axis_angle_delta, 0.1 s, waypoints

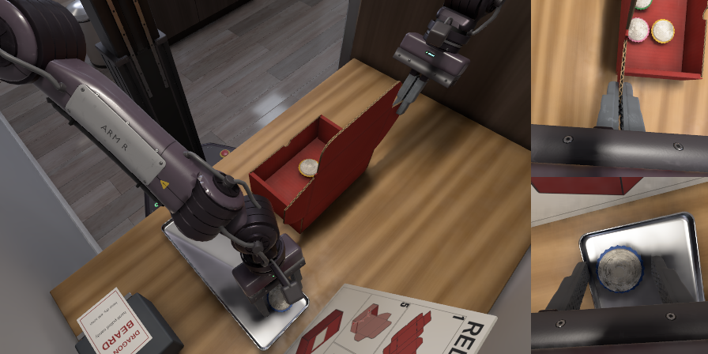R 638 -175 826, 30 -4 -95, -14 -99 0, 66. L 578 217 983, -4 -45 -89, -100 0 5, 2. Base. Camera 743 -278 1448, -42 36 -84, 69 72 -4

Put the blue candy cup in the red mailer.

right position: 0.0 0.0 0.0; rotation: -0.64 0.43 -0.63 0.1
left position: 0.1 0.0 -0.1; rotation: -0.01 0.80 0.60 0.3; gripper: 0.0
base: 0.0 0.0 -0.1
